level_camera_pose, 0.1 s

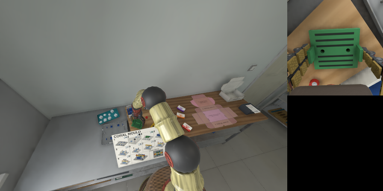R -57 922 548, 0 100 0, -94 0 34, 109. Base. Camera 1834, 0 70 72, 100 0 0
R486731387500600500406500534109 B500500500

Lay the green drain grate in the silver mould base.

R486730387500600500406501534097
